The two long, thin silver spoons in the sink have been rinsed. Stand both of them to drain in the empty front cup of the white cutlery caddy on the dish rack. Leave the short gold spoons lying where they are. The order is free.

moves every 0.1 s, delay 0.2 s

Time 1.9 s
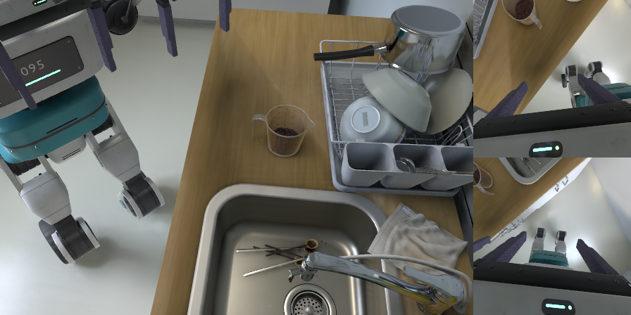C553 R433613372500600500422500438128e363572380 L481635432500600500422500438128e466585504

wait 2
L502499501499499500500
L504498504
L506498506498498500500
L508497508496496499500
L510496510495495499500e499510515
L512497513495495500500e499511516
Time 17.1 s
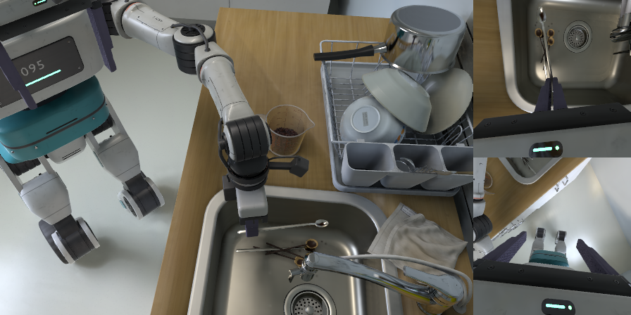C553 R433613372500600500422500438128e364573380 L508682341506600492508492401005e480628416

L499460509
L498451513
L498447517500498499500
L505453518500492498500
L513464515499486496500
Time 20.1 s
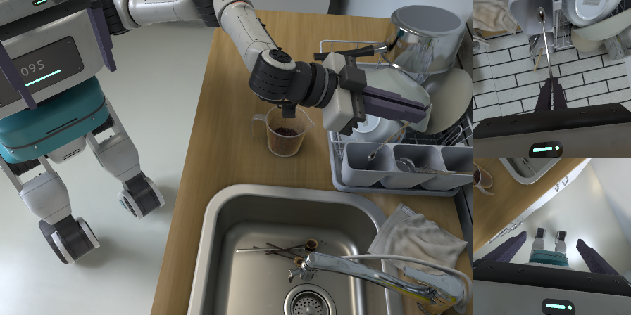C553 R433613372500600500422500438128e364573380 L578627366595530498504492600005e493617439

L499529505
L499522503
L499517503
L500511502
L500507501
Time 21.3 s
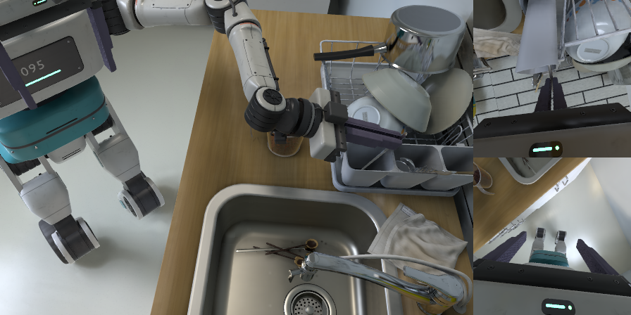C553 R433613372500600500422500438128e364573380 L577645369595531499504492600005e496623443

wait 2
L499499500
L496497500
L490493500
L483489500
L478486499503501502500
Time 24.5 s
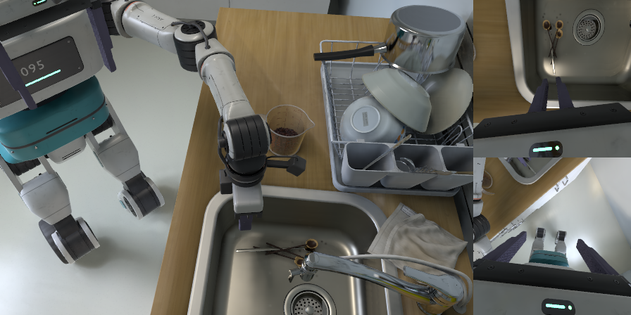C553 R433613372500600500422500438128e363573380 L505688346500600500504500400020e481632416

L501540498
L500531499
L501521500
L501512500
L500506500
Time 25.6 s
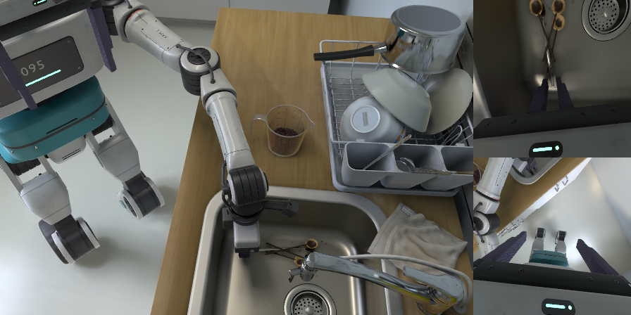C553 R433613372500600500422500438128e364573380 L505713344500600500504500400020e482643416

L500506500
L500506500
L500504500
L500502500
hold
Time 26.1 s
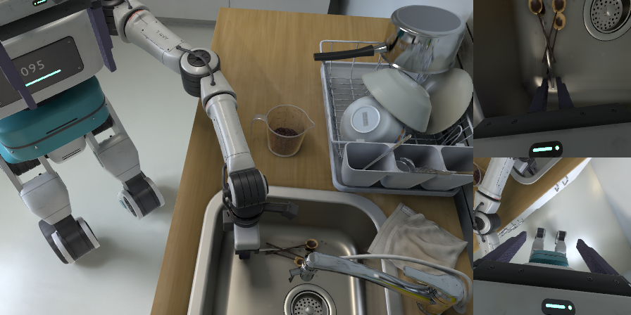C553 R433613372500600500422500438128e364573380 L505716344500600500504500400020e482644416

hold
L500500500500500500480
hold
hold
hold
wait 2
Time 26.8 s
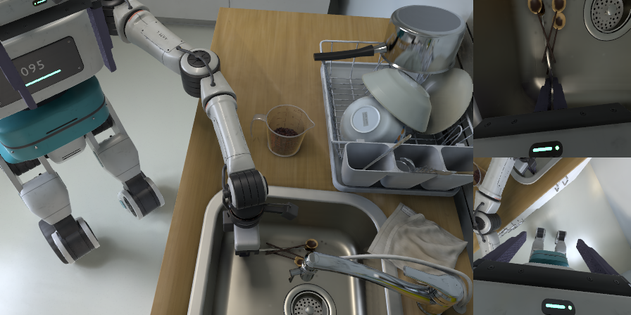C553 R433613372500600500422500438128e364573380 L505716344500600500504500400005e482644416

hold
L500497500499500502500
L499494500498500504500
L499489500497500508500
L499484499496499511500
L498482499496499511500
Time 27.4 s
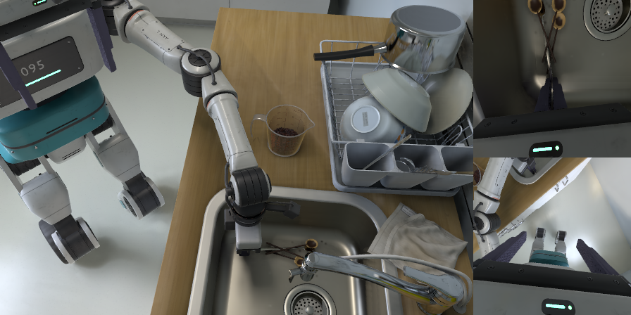C553 R433613372500600500422500438128e364573380 L505714344496600498503498400005e482644416

L495483499495500511500
L492485500495500510500
L491487500496499508500
L490488501497499507500
L490490502498499507500
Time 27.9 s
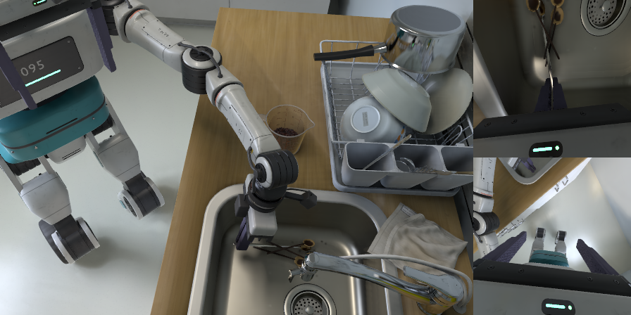C553 R433613372500600500422500438128e364573380 L502705344475596490506491401005e484642418

L491492505499499506500
L493493507499500504500
L496493508
L498493508500500502500
L499490506
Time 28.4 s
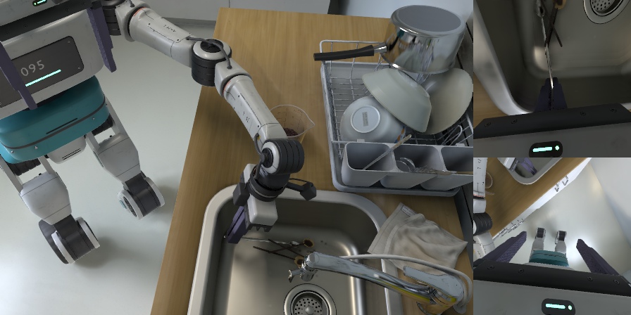C553 R433613372500600500422500438128e364573380 L498700347466593486508488401005e489642424

L499485503500500500500
L500477500500500496500
L501471497501500493500
L500467495501501491500
L500467494501500489500
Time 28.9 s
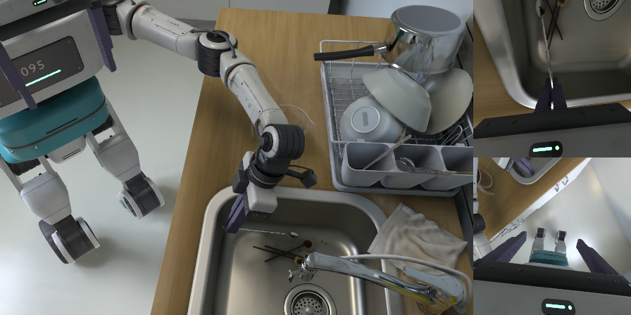C553 R433613372500600500422500438128e364573380 L498691348468594486508488401005e490637426

L500474496501500491500
L500483497500500494500
L501492498
hold
L500500500
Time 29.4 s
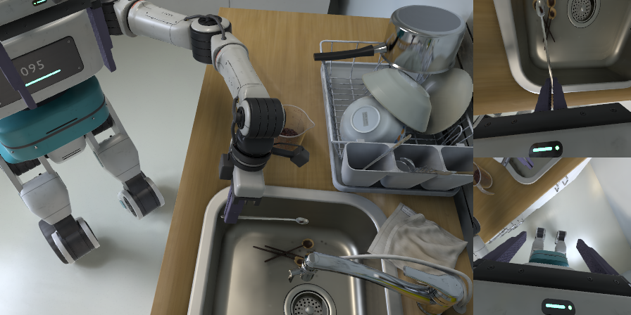C553 R433613372500600500422500438128e364573380 L498678346483598487506488401005e488629425

hold
L500499500
L500493500
L499485500
L497472500500500499500
L497460501501499499500
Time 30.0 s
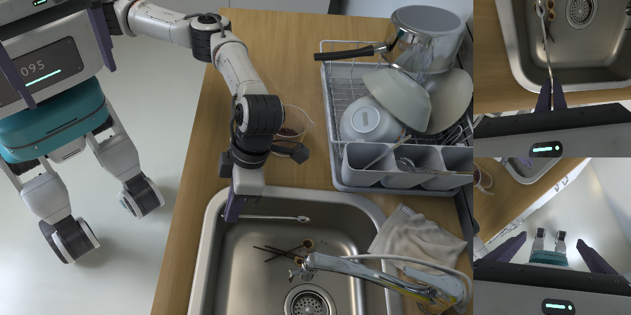C553 R433613372500600500422500438128e364573380 L498675346483598487506488401005e487627424

L502454502501494497500
L510455503501487494500
L523465504501478489500
L535477504501470486500
L545489501499465483500
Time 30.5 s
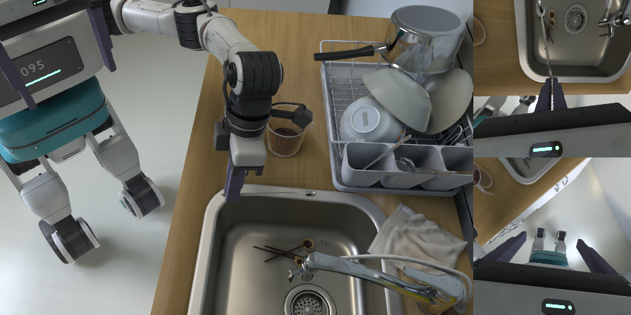C553 R433613372500600500422500438128e364573380 L500653347491599486519488403005e480614421

L552496499496462481500
L554498497492461481500
L553497497489461480500
L551493497486462480500
L548488498483464480500
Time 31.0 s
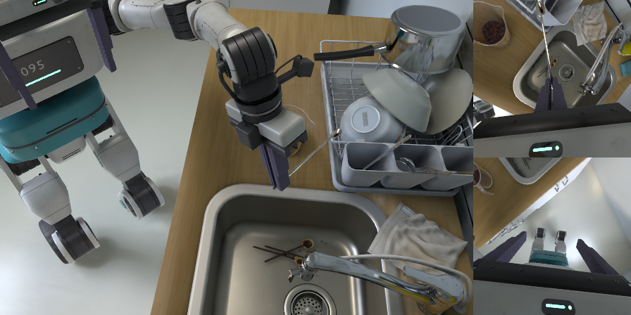C553 R433613372500600500422500438128e364573380 L526649347533594488571467438005e478612421

L545480500479467479500
L542472501477469478500
L538465503474470479500
L533461503471472479500
L528457504469476478500
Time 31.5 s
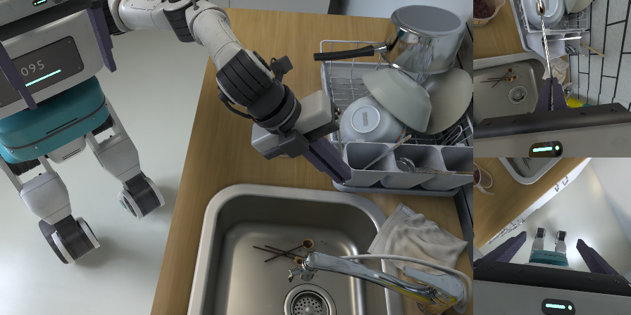C553 R433613372500600500422500438128e364573380 L551638347572569492569428509005e478612420

L524455504468479477500
L520456504467481477500
L515461503466484477500e497498498
L510473504469489479500e502499502
L507488505474492483500
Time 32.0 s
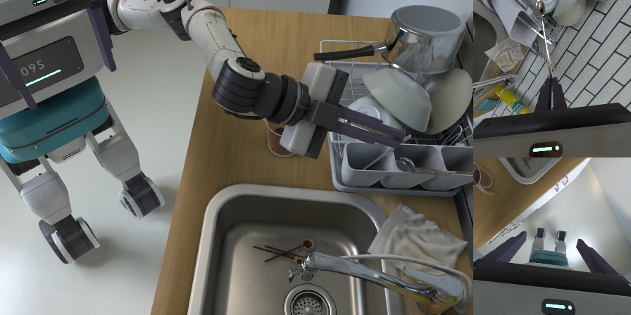C553 R433613372500600500422500438128e364573380 L565614349596529497522436574005e477610420

L504507507481495488500
L500524508489498493500
L499536509495499497500
L499541509
L498542509
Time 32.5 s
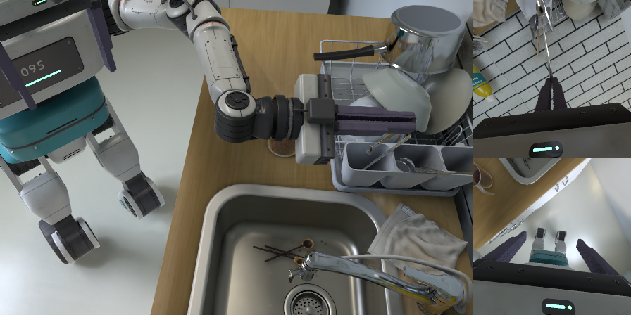C553 R433613372500600500422500438128e364573380 L567616352600505501501465594005e483613425

L499540509
L499534508
L499529506
L499522505
L499516503
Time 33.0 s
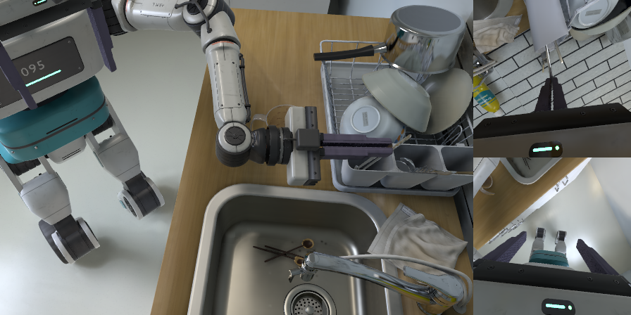C553 R433613372500600500422500438128e364573380 L567637357600505501500466594005e488619429

L500510502
L500506502
L500503501
hold
hold
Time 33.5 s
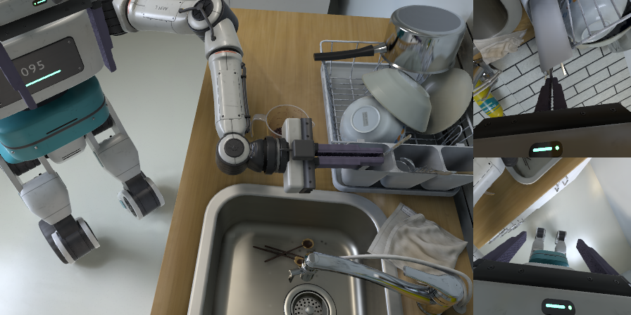C553 R433613372500600500422500438128e364573380 L566644358600505502500466594005e489621429

L500501500500500500540
L500500500500500500540
L500500500500500500540
L500500500500500500540
L500500500500500500540
L500500500500500500527
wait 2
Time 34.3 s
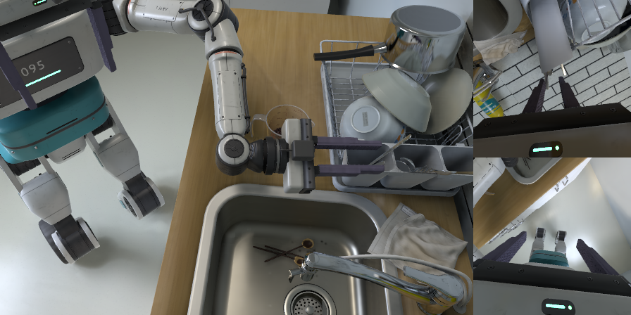C553 R433613372500600500422500438128e364573380 L566644358600505502500465594044e489622429

hold
hold
L498500500
L495499500
L489495499500500502500
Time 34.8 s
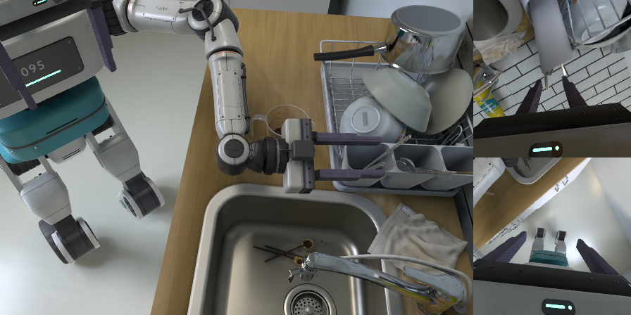C553 R433613372500600500422500438128e364573380 L566644358600505502500465594051e489621429

L481492498500500505500
L472488497500500510500
L465485496499500516500
L464483496499499520500
L466484495500499522500
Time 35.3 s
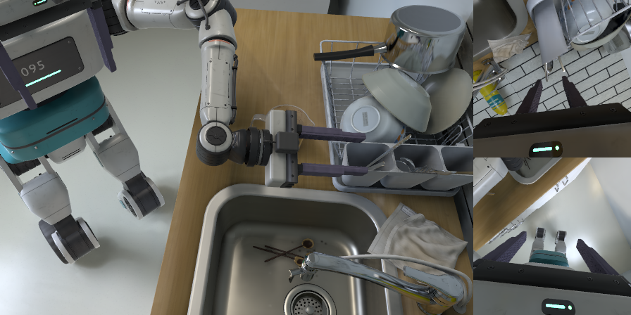C553 R433613372500600500422500438128e364573380 L554639357598520501506466594051e487615431

L472487495500500520500
L480491496499500514500
L490495499499500507500
L496499499500500503500
L500500500
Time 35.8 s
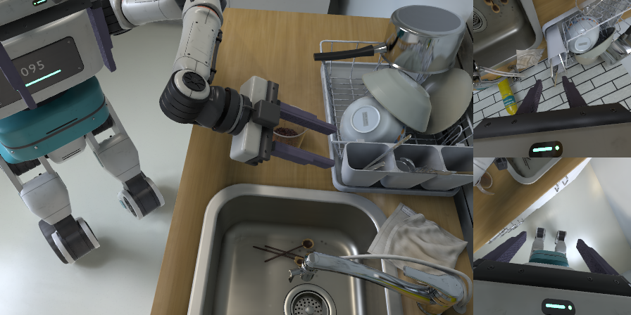C553 R433613372500600500422500438128e364573380 L541633355588548501515470594051e483608429

hold
L501500500500500499500
hold
hold
hold
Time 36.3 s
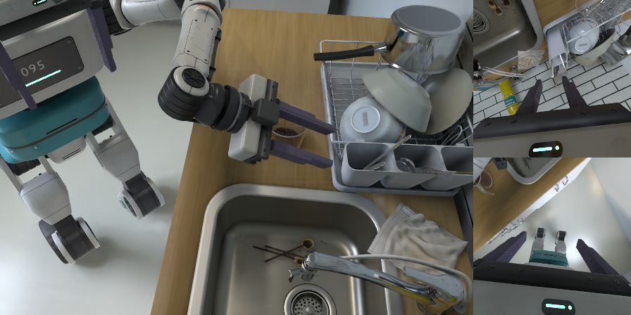C553 R433613372500600500422500438128e364573380 L540632355587549502515470594051e483608429

hold
hold
hold
hold
hold
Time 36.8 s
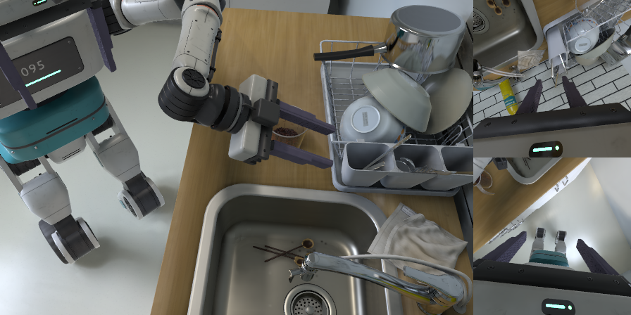C553 R433613372500600500422500438128e364573380 L540632355587549502515470594051e483608429

hold
hold
hold
hold
hold
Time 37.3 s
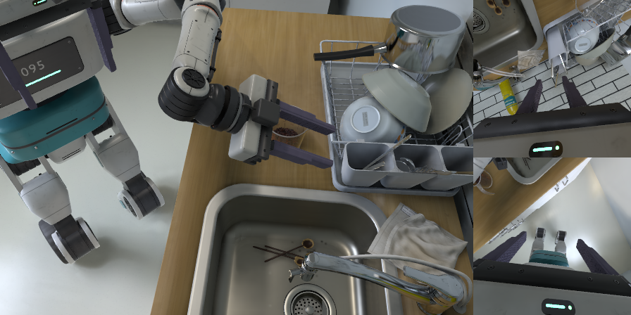C553 R433613372500600500422500438128e364573380 L540633355587549502515470594051e483608429

done
